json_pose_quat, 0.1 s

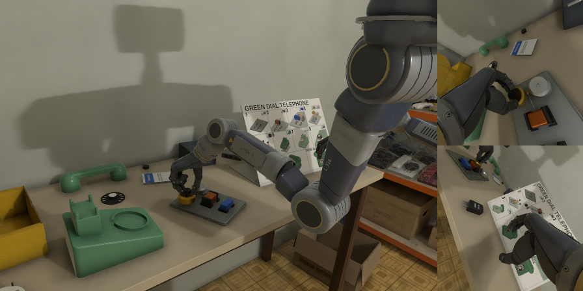R 401 -221 113, 36 -1 -93, 74 61 28, 63, tips 14 7 125, 24 85 125, 6 86 126, -9 40 66, -21 39 59. L 565 260 54, 0 0 -100, -87 -49 0, 26, tips 15 -26 125, 24 -67 126, 7 -68 125, -10 -40 65, -21 -40 59. Base. Camera -121 680 489, 74 -58 -34, -60 -80 5
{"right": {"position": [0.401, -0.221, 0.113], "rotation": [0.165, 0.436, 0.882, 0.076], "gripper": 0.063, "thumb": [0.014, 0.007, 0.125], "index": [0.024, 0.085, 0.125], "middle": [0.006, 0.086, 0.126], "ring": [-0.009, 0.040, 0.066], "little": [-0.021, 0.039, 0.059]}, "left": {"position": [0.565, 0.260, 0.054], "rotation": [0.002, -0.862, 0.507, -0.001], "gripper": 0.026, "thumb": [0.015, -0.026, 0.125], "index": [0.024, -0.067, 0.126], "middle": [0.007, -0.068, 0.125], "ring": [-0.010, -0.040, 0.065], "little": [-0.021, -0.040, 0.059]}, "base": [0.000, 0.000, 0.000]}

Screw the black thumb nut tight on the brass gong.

{"right": {"position": [0.401, -0.220, 0.113], "thumb": [0.015, 0.007, 0.125], "index": [0.024, 0.086, 0.125], "ring": [-0.010, 0.040, 0.066], "little": [-0.021, 0.040, 0.060]}, "left": {"position": [0.566, 0.259, 0.054], "rotation": [-0.001, -0.896, 0.444, 0.002], "gripper": 0.017, "thumb": [0.015, -0.031, 0.125], "index": [0.024, -0.062, 0.126], "middle": [0.007, -0.064, 0.126], "ring": [-0.010, -0.040, 0.066], "little": [-0.022, -0.040, 0.059]}}
